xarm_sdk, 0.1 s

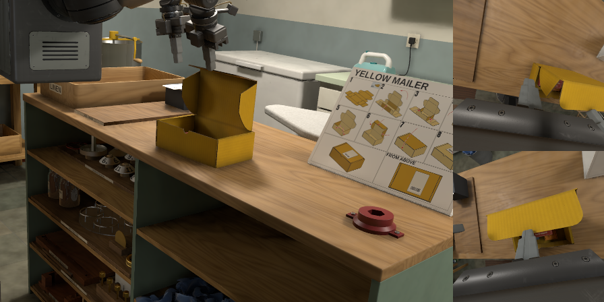R 523 -3 246, 37 21 -91, 19 -97 -14, 0. L 540 191 234, 12 -15 -98, 20 -96 18, 0. Base. Camera -338 -1216 454, 59 76 -29, 80 -59 8
right.set_servo_cartesian([523.2, -2.8, 245.6, -171.0, -23.3, 7.4])
right.set_gripper_position(0)
left.set_servo_cartesian([539.8, 191.1, 233.7, 169.8, -5.0, 12.5])
left.set_gripper_position(0)
base.move(0.0, 0.0, 0.0)

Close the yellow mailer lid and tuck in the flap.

right.set_servo_cartesian([522.6, -2.5, 218.7, -170.5, -25.6, 6.7])
left.set_servo_cartesian([539.6, 191.3, 233.9, 169.8, -5.0, 12.6])
base.move(-0.1, 0.0, 0.0)
